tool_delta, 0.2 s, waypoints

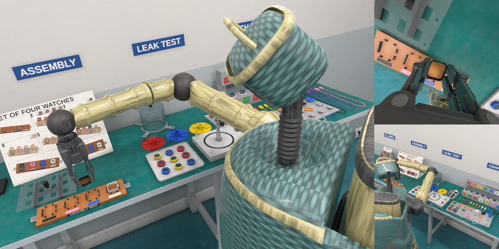R -445 598 751, 1 100 1, 80 -1 59, 39. Base. Camera 1459, -5 49 87, 99 11 0

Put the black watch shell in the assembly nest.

R499445508501501502497 B500500500
